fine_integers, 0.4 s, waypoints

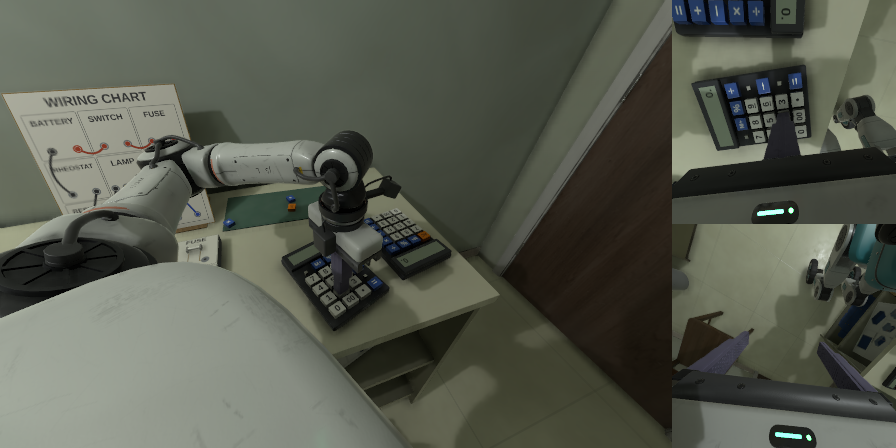R 299 -411 325, 0 0 -100, 0 100 0, 128. L 322 271 40, 1 1 -100, -7 -100 -1, 0. Base. Head 49 40. Camera 124 63 435, 51 58 -64, 75 -66 0
29865,-41099,32464,2,31392,28,12800,32162,27098,4039,-31342,1144,-112,0,0,0,0,8492,6990

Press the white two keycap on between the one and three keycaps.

30031,-40993,32487,3,31413,7,12800,32099,27034,4893,-31407,1237,-72,16,-9,-5,-4,8490,6991
